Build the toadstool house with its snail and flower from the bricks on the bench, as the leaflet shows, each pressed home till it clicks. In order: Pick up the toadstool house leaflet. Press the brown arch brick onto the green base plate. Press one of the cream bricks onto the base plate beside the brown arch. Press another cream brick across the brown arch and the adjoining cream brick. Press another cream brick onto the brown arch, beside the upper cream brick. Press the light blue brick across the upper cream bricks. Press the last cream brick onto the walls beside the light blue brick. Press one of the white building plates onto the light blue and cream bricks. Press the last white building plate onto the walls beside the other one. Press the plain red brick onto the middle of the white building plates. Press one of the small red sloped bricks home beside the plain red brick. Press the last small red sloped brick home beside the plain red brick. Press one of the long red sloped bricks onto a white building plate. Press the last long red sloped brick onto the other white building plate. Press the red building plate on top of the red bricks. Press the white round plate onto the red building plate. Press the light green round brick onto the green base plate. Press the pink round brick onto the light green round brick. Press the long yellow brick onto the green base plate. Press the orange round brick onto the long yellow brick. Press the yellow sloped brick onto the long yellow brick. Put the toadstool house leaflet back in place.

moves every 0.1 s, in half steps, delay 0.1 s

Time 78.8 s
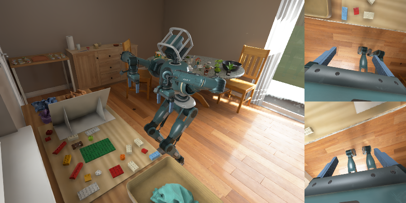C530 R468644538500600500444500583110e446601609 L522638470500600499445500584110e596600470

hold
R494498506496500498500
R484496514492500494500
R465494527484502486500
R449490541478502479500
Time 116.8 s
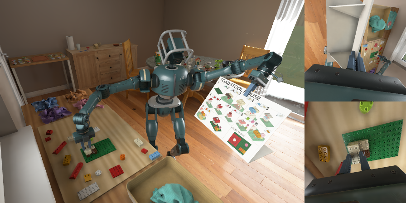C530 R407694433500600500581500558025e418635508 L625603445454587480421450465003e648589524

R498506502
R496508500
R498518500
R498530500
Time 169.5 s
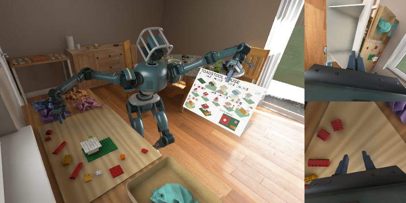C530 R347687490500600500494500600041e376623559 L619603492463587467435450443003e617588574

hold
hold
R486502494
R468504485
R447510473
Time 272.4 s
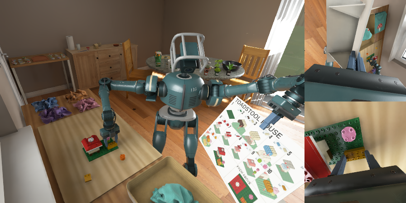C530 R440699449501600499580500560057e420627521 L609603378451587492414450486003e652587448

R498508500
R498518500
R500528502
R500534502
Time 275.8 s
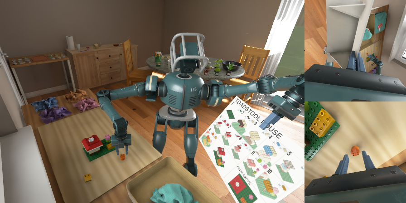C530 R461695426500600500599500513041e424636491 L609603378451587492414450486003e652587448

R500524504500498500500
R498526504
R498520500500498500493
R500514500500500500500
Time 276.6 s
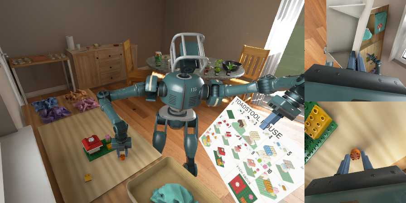C530 R461701427500600500599500514034e424637491 L609603378451587492414450486003e652587448

hold
hold
hold
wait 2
R500500500500500500510
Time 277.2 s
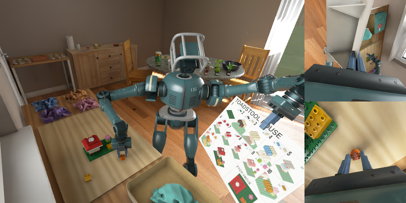C530 R462701427500600500599500514030e424637491 L609603378451587492414450486003e652587448

R498500500500500500507
hold
hold
hold
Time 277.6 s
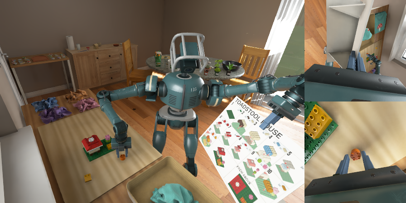C530 R461701427500600500599500514037e424637491 L609603378451587492414450486003e652587448

R500498500
R500498500500500500476
hold
hold
hold
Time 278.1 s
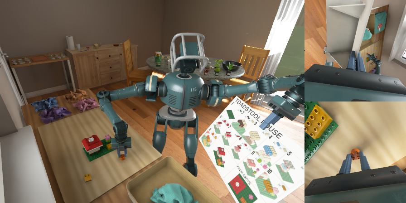C530 R461701427500600500599500514025e424637491 L609603378451587492414450486003e652587448

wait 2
R500482502
R498462504500498500500
R482442516498488500500
R459438533500476500500
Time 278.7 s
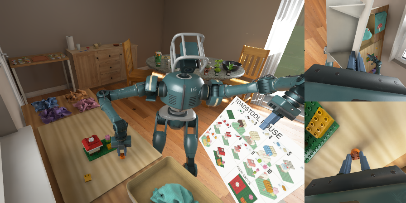C530 R461696427500600500599500516025e423635494 L609603378451587492414450486003e652587448

R437452552500462500500
R422474564500454500500
R422492566500454500500
R433502558502458500500
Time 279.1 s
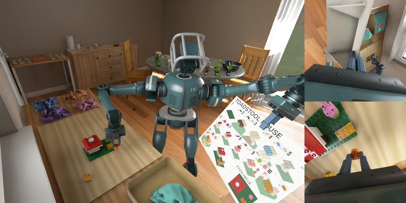C530 R449688437500600499592500539025e420631507 L609603378451587492414450486003e652587448

R451510541502468500500
R467516525500480500500
R484516514
R494514506500498500500
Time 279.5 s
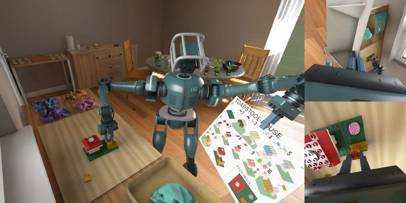C530 R438690446500600500580500560025e420627520 L609603378451587492414450486003e652587448

R500508500
R500504498
hold
hold
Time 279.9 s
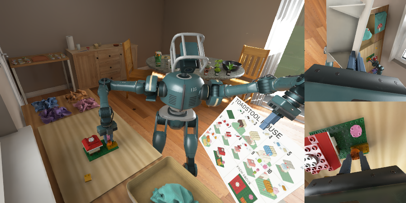C530 R437691446500600500580500560025e420627519 L609603378451587492414450486003e652587448

R500500500
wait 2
R500508502500498500500
R502514504500496500500
R502514502
R502510500
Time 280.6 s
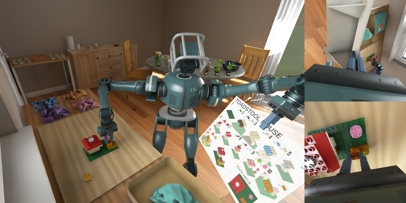C530 R438693447500600500579500561025e420627519 L609603378451587492414450486003e652587448

R500506500
R500504504
R498504502500500498500
hold
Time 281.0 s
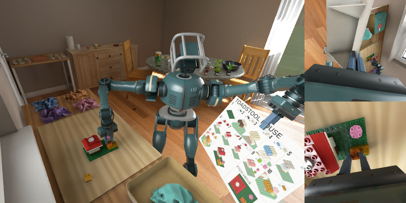C530 R438694447500600499579500561025e420627519 L609603378451587492414450486003e652587448

R498512500
R500518502
R500520502
R500518502
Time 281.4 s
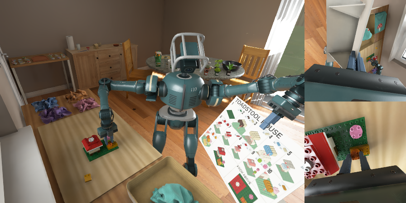C530 R438695447501600499579500561025e420627519 L609603378451587492415450486003e652587448

hold
R498520502
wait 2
R498510502
R500500502502498500510
hold
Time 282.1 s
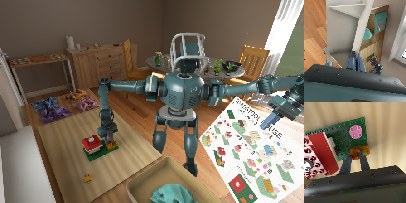C530 R438695447501600499579500561025e420627519 L609603378451587492415450486003e652587448

R500498500500500500500
hold
hold
hold
R500480502
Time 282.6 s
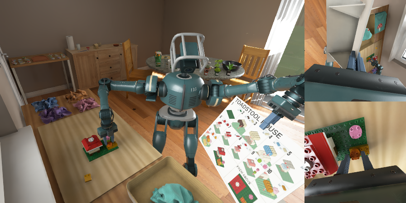C530 R438695447501600500579500561035e420627519 L609603378451587492414450486003e652587448

R500458500
R496426490
R493408474500502500507
R480422433500508500500
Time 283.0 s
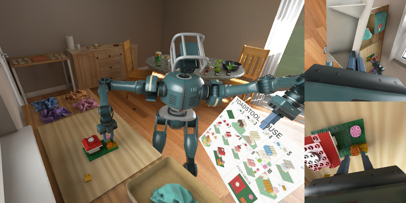C530 R437686446501600500579500561035e420627520 L609603378451587492414450486003e652587448

R469454397500514500500
R461500375502516500500e509520378
R461534371502516500500
R459550371500516502500
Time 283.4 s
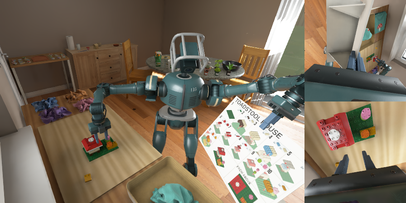C530 R431676427501600500584499555042e421630502 L609603378451587492414450486003e652587448

R461558375498516502500
R465558387498514502500
R468554403500512502500
R476546431498510502500
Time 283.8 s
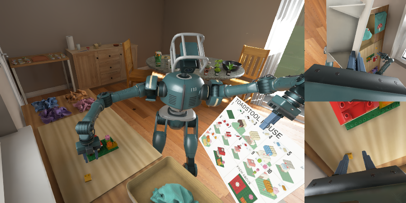C530 R424686401501600501589499545042e430635476 L609603378451587492414450486003e652587448

R485538458498506504500
R490528480
R496518492
hold
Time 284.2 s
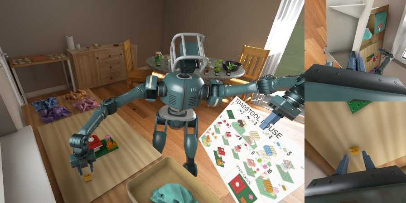C530 R421694391500600500591500541042e439637464 L609603378451587492414450486003e652587448

R498504500
R498502500
hold
hold
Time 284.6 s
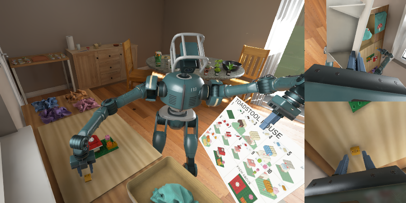C530 R420695391500600500591500541042e439638464 L609603378451587492414450486003e652587448

hold
R500514502
R502526502
R502528502
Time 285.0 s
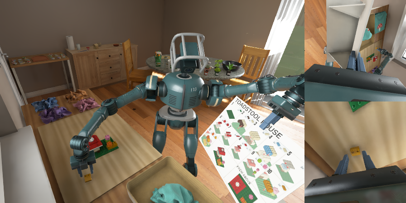C530 R420697391500600500591500541042e439638464 L609603378451587492414450486003e652587448

R500522500500500500492
R500514500
R500508500
R500504500
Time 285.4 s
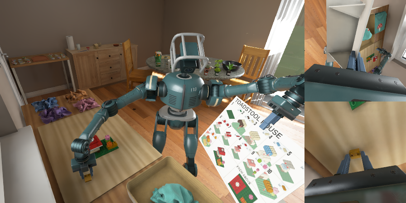C530 R420701391500600500591500541034e439640464 L609603378451587492414450486003e652587448

hold
hold
R500500500500500500480
hold
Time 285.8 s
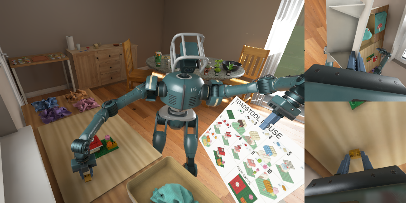C530 R420702391500600500591500541031e439640464 L609603378451587492414450486003e652587448

hold
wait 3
R500500500500500500510
R500500500500500500507
hold
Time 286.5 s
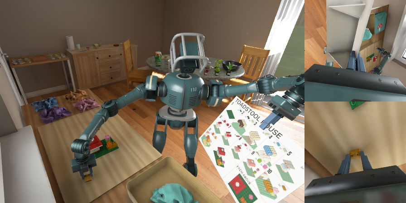C530 R420702391500600500591500541036e439640464 L609603378451587492414450486003e652587448

hold
hold
R500498502
R500498502500500500476
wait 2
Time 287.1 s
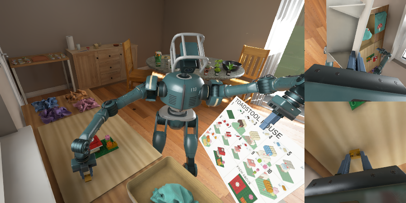C530 R420701391500600500591500541031e439640464 L609603378451587492414450486003e652587448

hold
hold
hold
R500500500500500500511
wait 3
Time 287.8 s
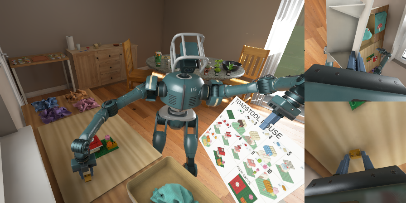C530 R420702391500600500591500541041e439640464 L609603378451587492414450486003e652587448

R500496500
R500490500
R500482500
R500478500
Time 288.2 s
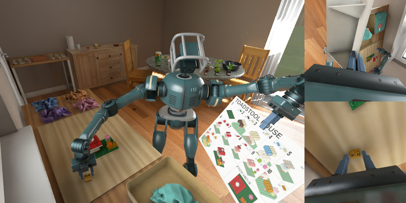C530 R420701391500600500591500541041e439640464 L609603378451587492414450486003e652587448

R500478500
R500484500
R500492500
R500496500
